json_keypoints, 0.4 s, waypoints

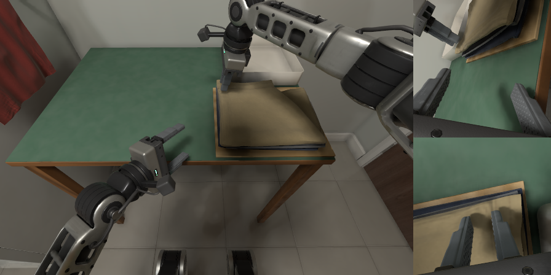R 596 -54 866, 9 15 -98, 100 3 10, 24. L 380 64 850, 80 -55 -26, -34 -5 -94, 75. Base. Head 0 53. Camera 115 0 1219, 61 0 -79, 0 -100 0
{"right": {"points": [585.5, -72.3, 984.6, 574.5, -54.9, 864.3, 618.3, -53.8, 868.6]}, "left": {"points": [283.8, 129.2, 880.5, 363.4, 61.2, 805.0, 395.7, 66.4, 894.4]}, "base": [0.0, 0.0, 0.000], "head": [0.000, 0.918]}

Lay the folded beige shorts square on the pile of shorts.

{"right": {"points": [563.1, -71.1, 957.0, 546.9, -55.0, 837.2, 590.8, -53.7, 839.5]}, "left": {"points": [283.6, 128.5, 880.8, 363.3, 60.7, 805.3, 395.7, 66.1, 894.6]}, "base": [0.1, 0.0, 0.000], "head": [0.002, 0.916]}
